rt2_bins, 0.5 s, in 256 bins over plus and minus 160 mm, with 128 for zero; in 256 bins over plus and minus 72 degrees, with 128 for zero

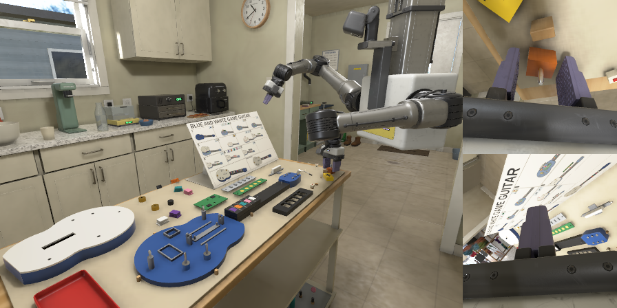R 481 -366 333, 52 0 -85, -85 0 -52, 0. L 228 -91 38, 0 0 -100, 35 -94 0, 45. Base. Camera 789 993 436, -8 -96 -27, -100 9 -3

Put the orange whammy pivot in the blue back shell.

0 128 128 128 128 128 128 255 128 128 124 128 128 128 240 128 128 128
